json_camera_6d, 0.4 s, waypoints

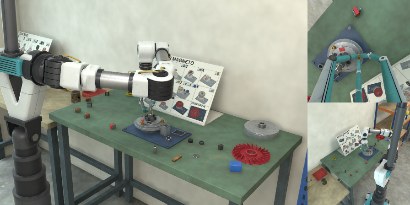R -39 33 1776, -2 93 38, 34 -35 87, 7, tips 0 -10 199, 9 5 200, -9 5 200. Base. Camera 791, 1 -92 -38
{"arm": {"position": [-0.039, 0.033, 1.776], "rotation": [-0.940, -0.142, 0.310, 0.340, -0.350, 0.873], "gripper": 0.007, "thumb": [0.000, -0.010, 0.199], "index": [0.009, 0.005, 0.200], "middle": [-0.009, 0.005, 0.200]}, "base": [0.000, 0.000, 0.000]}

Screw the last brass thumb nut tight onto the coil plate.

{"arm": {"position": [-0.041, 0.039, 1.779], "rotation": [-0.942, -0.136, 0.306, 0.335, -0.355, 0.873], "gripper": 0.000, "thumb": [0.000, -0.004, 0.197], "index": [-0.001, 0.002, 0.196], "middle": [0.002, 0.001, 0.196]}, "base": [0.000, 0.000, 0.000]}
